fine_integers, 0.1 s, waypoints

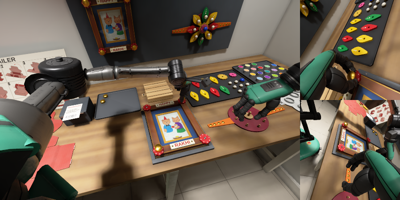R 545 -85 122, 0 0 -100, -40 92 0, 35, tips 15 22 124, 24 72 125, 7 72 125, -10 40 66, -21 39 60. L 615 165 61, 0 2 -100, -100 -3 0, 18, tips 17 -28 125, 24 -59 126, 7 -62 125, -10 -43 56, -22 -42 51. Base. Head 30 35. Camera 140 44 482, 62 41 -67, 49 -87 -7
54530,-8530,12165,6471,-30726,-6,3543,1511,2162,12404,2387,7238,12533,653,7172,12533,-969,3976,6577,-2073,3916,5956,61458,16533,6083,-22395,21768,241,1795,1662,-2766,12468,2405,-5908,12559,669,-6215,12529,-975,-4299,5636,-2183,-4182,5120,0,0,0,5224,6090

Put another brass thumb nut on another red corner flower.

54520,-8549,12159,6475,-30730,-1,3545,1515,2107,12448,2384,7214,12496,641,7110,12490,-978,3982,6631,-2118,3867,5993,61458,16533,6283,-19475,24427,75,310,1684,-3711,12258,2322,-5492,12433,607,-5727,12421,-987,-4225,5677,-2151,-4184,5111,17,-13,-2,5218,6075
